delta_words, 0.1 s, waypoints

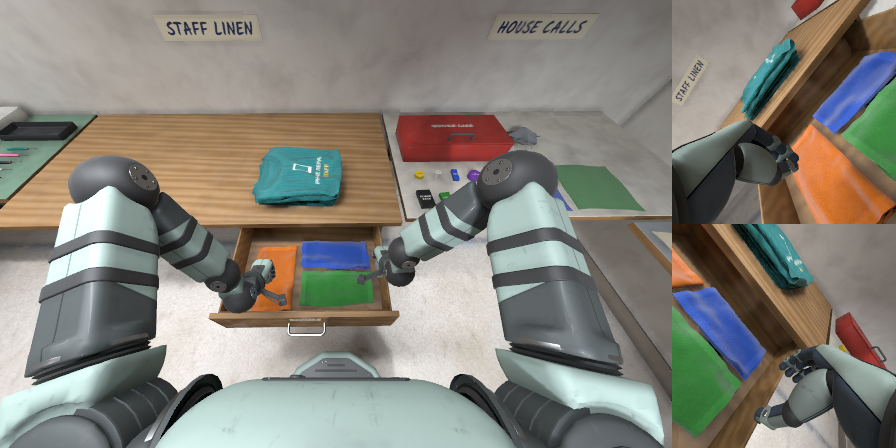R 133 678 310, 0 100 -1, -2 1 100, 55, tips 12 5 105, 18 73 106, 4 73 106, -11 74 102. L -200 673 271, 0 100 9, 1 9 -100, 0, tips 12 -36 104, 18 -43 106, 3 -41 105, -10 -42 102. Base. Head 0 55. Camera 1518, 0 82 57, 100 0 0

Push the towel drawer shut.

R right 16 up 12 near 1 tipaway 0 open 6t500497500i500503500m500503500r500503500 L right 0t501497499i499503499m500501500r500500500 B500499500 E500499
